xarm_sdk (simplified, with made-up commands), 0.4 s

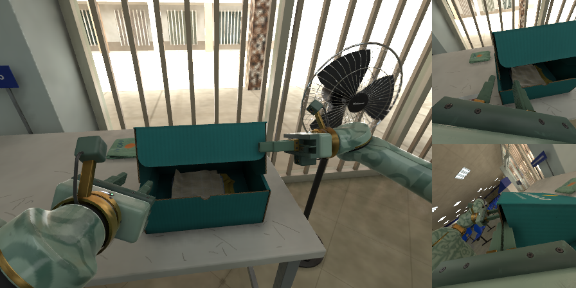R 581 -165 222, 1 100 1, 90 0 -44, 2. L 525 94 200, 92 -12 -39, -24 -92 -30, 38. Base. Head -8 30. Camera 227 -13 444, 86 -12 -50, -14 -99 0
right.set_servo_cartesian([581.4, -164.8, 222.1, -89.0, -64.1, -1.3])
right.set_gripper_position(17)
left.set_servo_cartesian([525.0, 94.2, 199.7, -141.8, -60.6, -49.3])
left.set_gripper_position(297)
base.move(0.0, 0.0, 0.0)
head.move(-8.0, 29.9)

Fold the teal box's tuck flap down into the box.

right.set_servo_cartesian([576.6, -164.3, 212.6, -87.2, -67.8, -2.9])
right.set_gripper_position(0)
left.set_servo_cartesian([524.3, 73.5, 224.7, -136.5, -48.6, -60.9])
left.set_gripper_position(366)
base.move(-0.1, 0.0, 0.0)
